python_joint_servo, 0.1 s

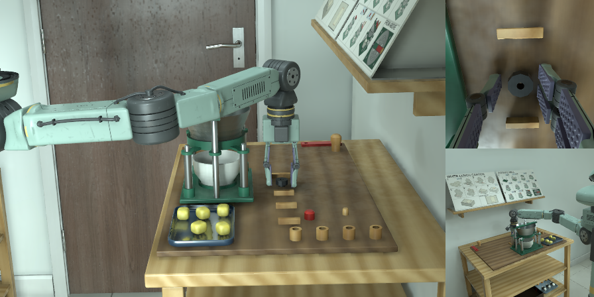R joints 19 95 -87 67 -87 95 -40, 842 159 33, 0 0 -100, 100 -4 0, 44. Torso joints 619. Base. Camera 741 -1438 589, -2 96 -29, 100 1 -3
arm.servo_j([0.334, 1.656, -1.523, 1.171, -1.514, 1.650, -0.693])
arm.gripper.move(0.044)
torso.move(0.619)
base.move(0.000, 0.000, 0.000)

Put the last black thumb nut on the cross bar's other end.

arm.gripper.move(0.004)
